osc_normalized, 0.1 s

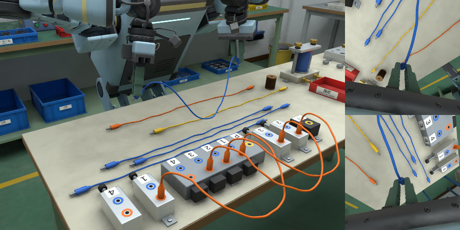R 446 -285 959, 18 -24 -95, 92 -29 24, 12. L 389 130 959, 2 20 -98, -87 -47 -11, 12. Base. Camera 1092 -629 1274, -72 51 -47, 57 82 1

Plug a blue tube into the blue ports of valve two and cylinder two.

[0.005, 0.063, 0.063, 0.141, -0.053, -0.088, 0.99, 0.055, -0.033, 0.065, -0.126, -0.075, 0.044, 0.99, 0.000, 0.000, 0.000]
